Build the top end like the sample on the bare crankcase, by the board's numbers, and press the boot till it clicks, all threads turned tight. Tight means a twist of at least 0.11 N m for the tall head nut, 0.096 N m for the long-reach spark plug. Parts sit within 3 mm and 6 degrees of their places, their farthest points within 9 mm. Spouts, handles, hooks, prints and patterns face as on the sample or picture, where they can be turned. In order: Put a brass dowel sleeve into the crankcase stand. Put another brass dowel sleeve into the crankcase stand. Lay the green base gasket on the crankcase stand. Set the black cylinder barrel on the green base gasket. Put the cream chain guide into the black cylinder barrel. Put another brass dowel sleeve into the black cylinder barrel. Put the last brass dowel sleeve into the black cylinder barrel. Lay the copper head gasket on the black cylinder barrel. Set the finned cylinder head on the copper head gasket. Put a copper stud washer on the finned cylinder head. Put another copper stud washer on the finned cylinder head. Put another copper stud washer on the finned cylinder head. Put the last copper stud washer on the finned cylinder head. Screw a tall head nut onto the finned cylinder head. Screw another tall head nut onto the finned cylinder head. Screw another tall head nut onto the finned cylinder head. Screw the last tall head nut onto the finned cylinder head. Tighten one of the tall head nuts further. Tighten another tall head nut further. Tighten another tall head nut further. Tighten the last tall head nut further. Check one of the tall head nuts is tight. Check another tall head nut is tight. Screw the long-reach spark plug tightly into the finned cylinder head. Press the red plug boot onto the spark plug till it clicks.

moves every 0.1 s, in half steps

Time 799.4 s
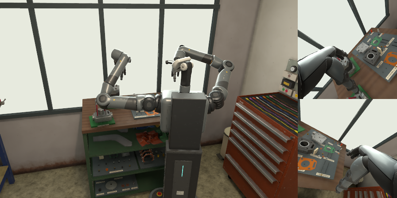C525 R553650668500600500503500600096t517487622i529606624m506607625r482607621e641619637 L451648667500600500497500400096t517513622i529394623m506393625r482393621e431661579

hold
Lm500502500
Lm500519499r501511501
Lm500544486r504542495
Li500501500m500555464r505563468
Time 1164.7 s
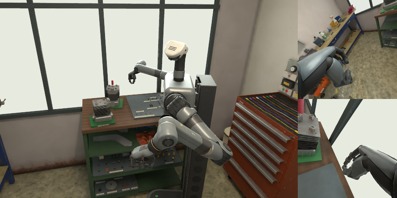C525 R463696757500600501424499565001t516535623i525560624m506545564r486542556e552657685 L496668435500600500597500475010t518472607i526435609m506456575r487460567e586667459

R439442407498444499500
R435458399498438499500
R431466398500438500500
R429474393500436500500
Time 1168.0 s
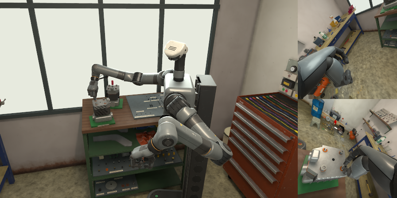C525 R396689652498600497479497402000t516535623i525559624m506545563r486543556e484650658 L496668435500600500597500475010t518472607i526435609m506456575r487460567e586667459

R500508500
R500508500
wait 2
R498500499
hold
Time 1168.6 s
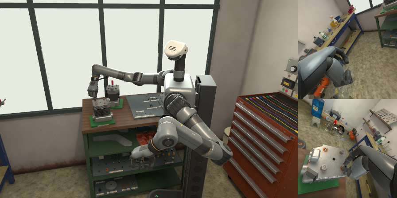C525 R396690652498600497479497402000t516535623i525559624m506545563r486543556e484651658 L496668435500600500597500475010t518472607i526435609m506456575r487460567e586667459

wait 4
Rt503512496i499489496
Rt501503499i500497499
Rt500499500i500501500
Rt500499500i500501500
Rt500499500i500502500
Rt500498500i500502500
Ri500502500
Ri500501500
Rt501497500m500499503r500499503
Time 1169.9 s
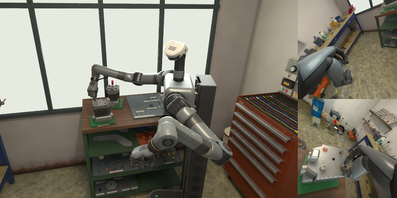C525 R396690651498600497479497402006t516531624i525563624m506545564r486542556e483651658 L496668435500600500597500475010t518472607i526435609m506456575r487460567e586667459

Rm500499507r500498506
R504500499i500501501m500498507r500498508
R517504500503500499500m500500506
R525506502505500498500m500501505r500500504
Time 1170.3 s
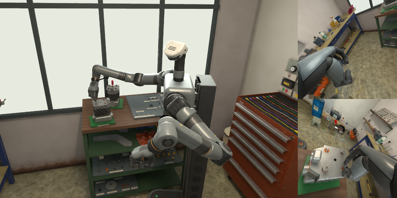C525 R398691651499600499479499402008t517528624i525564625m506543572r487540564e485652659 L496668435500600500597500475010t518472607i526435609m506456575r487460567e586667459

R508502513
R484500522r500500502
R463502509m500500501
R454502493
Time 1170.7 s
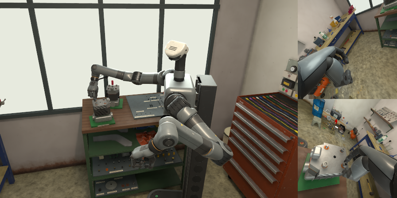C525 R395691653499600499480499402010t517529623i525567626m506544575r487540567e482649656 L497668435500600500597500475010t518472607i526435609m506456575r487460567e586667459

R467502478503500499500i499495498
R492500468i500498499
R525498477
R548496491499500502500i500501500
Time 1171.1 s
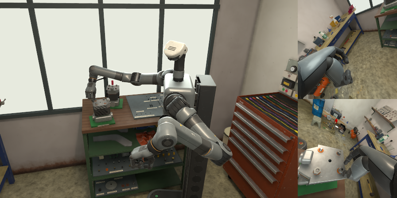C525 R394691648500600501480500402009t513528623i525563625m506544575r487540567e480649654 L496668435500600500597500475010t518472607i526435609m506456575r487460567e586667459

R549498511
R540500524t507503500
R507498528t506505500
R476498526t502502500
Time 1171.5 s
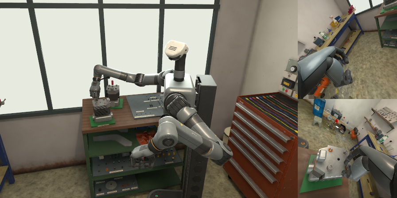C525 R400691653499600500480500402009t517528624i525564625m506544575r487540567e487654661 L496668435500600500597500475010t518472607i526435609m506456575r487460567e586667459

R457502508t500501500
R451502494t499500500i500499500
R467502480
R490500469
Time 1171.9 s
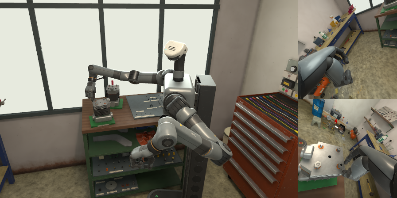C525 R392691651500600499480499402009t517529624i525565625m506544575r487540567e477645650 L496668435500600500597500475010t518472607i526435609m506456575r487460567e586667459

R522498474
R545498486
R550500509
R542500525
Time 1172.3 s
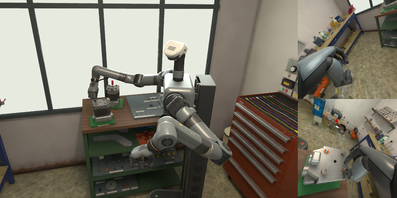C525 R399691650500600500480500402012t514526624i525564625m506544575r487540567e486654659 L496668435500600500597500475010t518472607i526435609m506456575r487460567e586667459

R514498528t508505499
R482498528t502502499
R458500511
R449502495t499499500
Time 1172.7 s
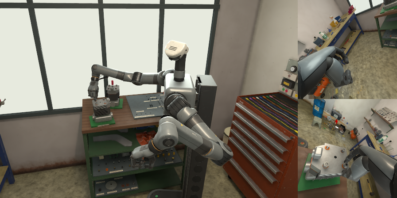C525 R397691654500600499480499402010t518529623i525568625m506544575r487540567e482650656 L497668435500600500597500475010t518472607i526435609m506456575r487460567e586667459

R462502483
R490500469i500497500
R520500473i500499500
R545498486
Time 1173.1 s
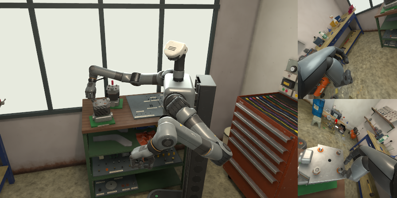C525 R394691648499600500480500402009t514528623i525564625m506544575r487540567e480649653 L496668435500600500597500475010t518472607i526435609m506456575r487460567e586667459

R549498506e553542554
R543500523i500501500e539518541
R514498528t506506500
R484498528t502502500
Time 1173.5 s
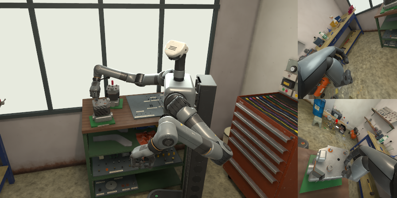C525 R400691653499600500480500402009t517528623i525564625m506544575r487540567e487654661 L497668435500600500597500475010t518472607i526435609m506456575r487460567e586667459

R460502512t500501500
R448502497
R462502483i499495499
R488500468
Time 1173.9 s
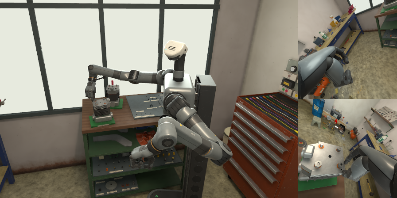C525 R392691652500600499480499402009t517529623i525565625m506544575r487540567e477644650 L496668435500600500597500475010t518472607i526435609m506456575r487460567e587667460

R516498472i500499500
R541496485
R549498504
R545500522
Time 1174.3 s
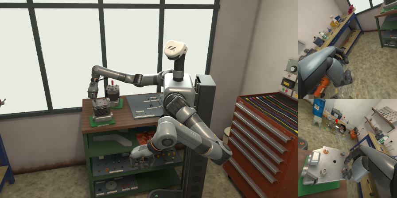C525 R399691650500600500480500402012t513525624i525564625m506544575r487540567e485654659 L496668435500600500597500475010t518472607i526435609m506456575r487460567e586667460

R518498527t507505500
R486498529
R461500516t500501500
R450504498t499500500
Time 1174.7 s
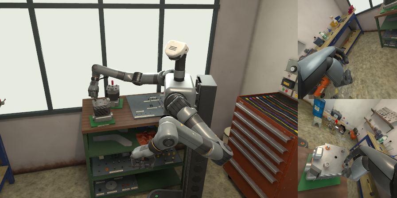C525 R396691654500600499480499402010t517529624i525568626m506544575r487540567e482650656 L497668435500600500597500475010t518472607i526435609m506456575r487460567e586667460

R459502484
R483500471i500496499
R514500473i500499500
R540498482
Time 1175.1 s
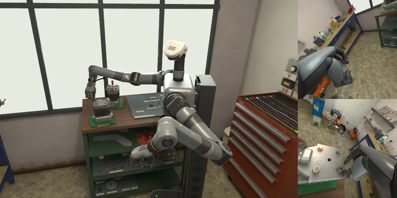C525 R394691648500600500480500402009t515529624i525564625m506544575r487540567e479648652 L496668435500600500597500475010t518472607i526435609m506456575r487460567e587667460

R550498502
R544500519t505501500
R523500527t508504500
R490496530
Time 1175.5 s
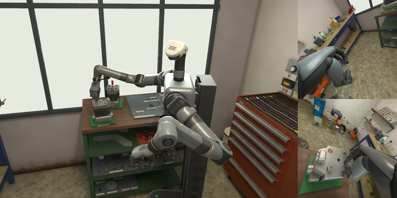C525 R400691653499600500480500402009t517528624i525564625m506544575r487540567e487655660 L496668435500600500597500475010t518472607i526435609m506456575r487460567e586667459

R464500517t500501500
R449502500
R456502487t499500500
R480502472i500496499
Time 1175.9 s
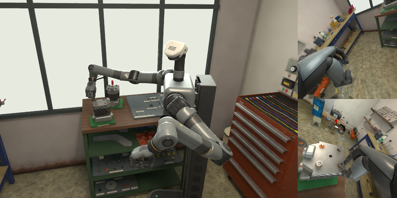C525 R392691651500600500480500402009t517529624i525564625m506544575r487540567e477644650 L496668435500600500597500475010t518472607i526435609m506456575r487460567e587667460

R508500469
R539496479
R551498500e556550559
R547500518i500501500
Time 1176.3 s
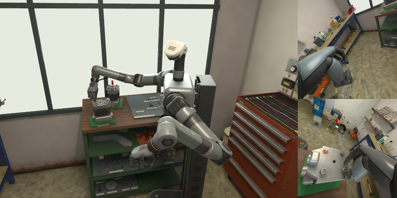C525 R398691650500600500480500402012t513525624i525564625m506544575r487540567e485654658 L496668435500600500597500475010t518472607i526435609m506456575r487460567e586667459

R525500526t507505500
R490498530
R464500519t500501500
R451502500
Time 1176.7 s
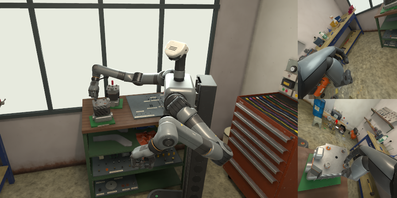C525 R398691654500600499480499402010t518529624i525568625m506544575r487540567e483651657 L497668435500600500597500475010t518472607i526435609m506456575r487460567e586667459

R456502487
R479500474i500495499
R506500470i500498500
R534498480
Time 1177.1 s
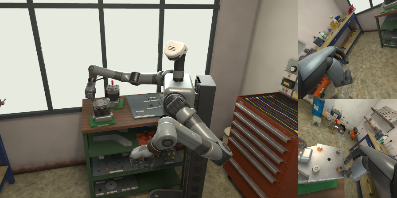C525 R393691648500600500480500402008t516529624i525564625m506544575r487540567e479648652 L496668435500600500597500475010t518472607i526435609m506456575r487460567e586667459

R549498498
R547500516i500501500
R528500524t508504500
R494496530t504503499
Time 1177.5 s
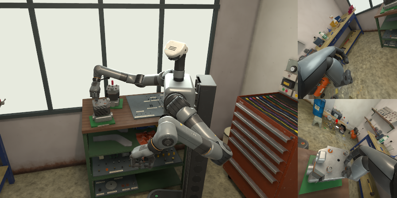C525 R400691652499600500480500402010t516528624i525564625m506544575r487540567e488656661 L496668435500600500597500475010t518472607i526435609m506456575r487460567e586667459

R468498521t501501500
R453502503t499500500
R453502495i500497499
Ri499495499
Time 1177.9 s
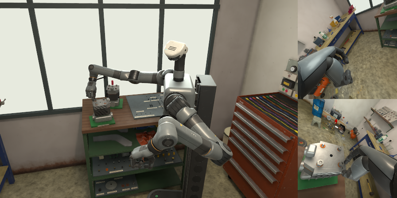C525 R392691653500600499480499402009t517529624i525566625m506544575r487540567e477644650 L496668435500600500597500475010t518472607i526435609m506456575r487460567e586668459

Ri500498500
hold
R502498501
hold
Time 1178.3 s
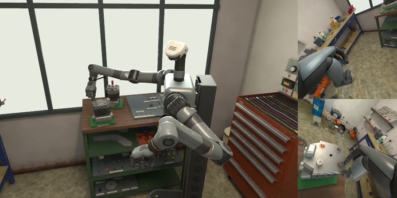C525 R392691653499600500480500402009t517529624i525564625m506544575r487540567e476643649 L496668435500600500597500475010t518472607i526435609m506456575r487460567e586667459

hold
R498500487i500501500
R502500471
R520500471
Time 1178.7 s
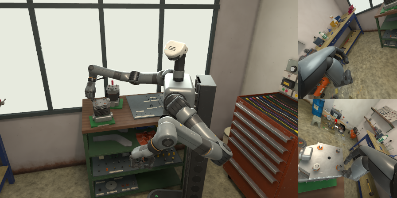C525 R392691649500600500480500402009t517529624i525564625m506544575r487540567e478646650 L496668435500600500597500475010t518472607i526435609m506456575r487460567e586667459

R541500485
R548500508
R545500524t506502500
R518498527t507505500
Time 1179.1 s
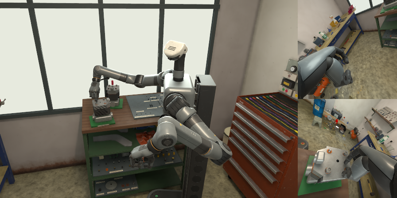C525 R401691652499600500480500402010t516528624i525565625m506544575r487540567e487656660 L496668435500600500597500475010t518472607i526435609m506456575r487460567e586667459

R484498528t502502500
R458500513
R448502497t499500500
R461502484i499495499
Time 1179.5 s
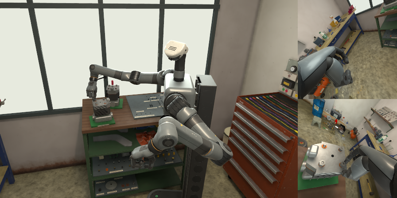C525 R392691653500600499480499402009t517529624i525566625m506544575r487540567e478646652 L496668435500600500597500475010t518472607i526435609m506456575r487460567e586668459

R487500470
R516500472i500499500
R542498483
R549498504
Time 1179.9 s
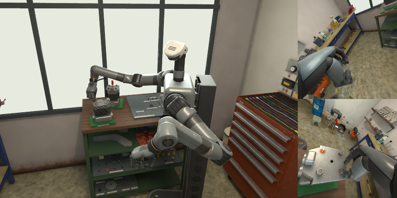C525 R396691648499600501480500402013t510525624i525564625m506544575r487540567e482653655 L496668435500600500597500475010t518472607i526435609m506456575r487460567e586667459

R543500521
R518498527t507505499
R486498529t502502499
R463500515
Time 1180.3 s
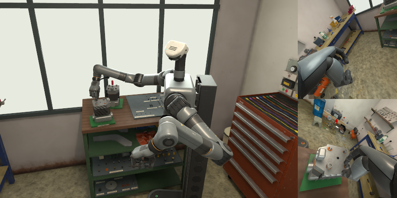C525 R399691654499600500480500402008t518529623i525564625m506544575r487540567e485654658 L497668435500600500597500475010t518472607i526435609m506456575r487460567e586667459

R449502500
R458502486
R480500472i499495499
R510500472i500499499
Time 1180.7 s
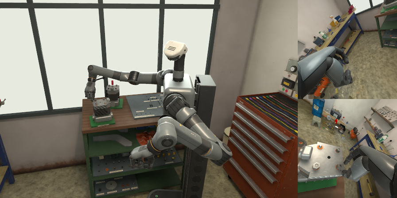C525 R391691650500600500480500402008t517529623i525564625m506544575r487540567e477646650 L496669435500600500597500475010t518472607i526435609m506456575r487460567e586668459

R538498481
R551500499i500501500e556552559
R547500518e544528545
R525498526t507504500
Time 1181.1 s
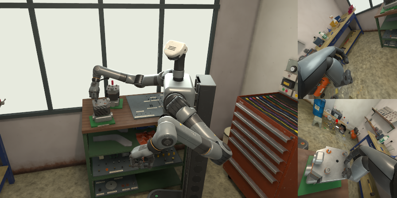C525 R400691651500600500480500402010t516528623i525564625m506544575r487540567e487656660 L496668436500600500597500475010t518472607i526435609m506456575r487460567e586667459

R492498529
R466500520t500501500
R451502502t499500500
R455500489
